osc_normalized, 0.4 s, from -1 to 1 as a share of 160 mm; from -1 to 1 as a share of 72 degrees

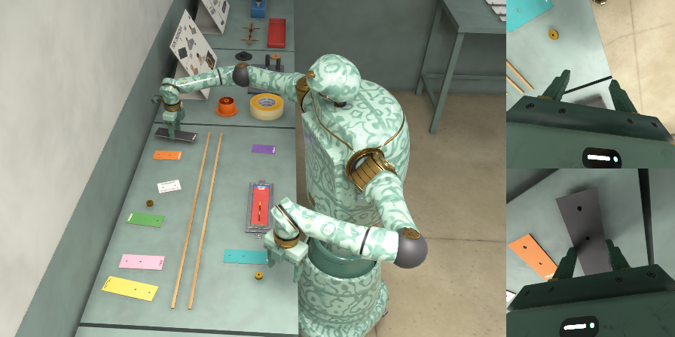R 549 -542 31, 0 -2 -100, -52 -86 1, 54. L 399 369 162, 0 0 -100, -57 82 0, 73. Base. Camera 747 1191 1251, -23 -74 -64, -96 29 1

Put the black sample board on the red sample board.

[-0.157, 0.467, 0.332, -0.001, 0.003, 0.210, 0.20, 0.000, 0.000, 0.000, 0.000, 0.000, 0.000, -0.33, 0.000, 0.000, 0.000]
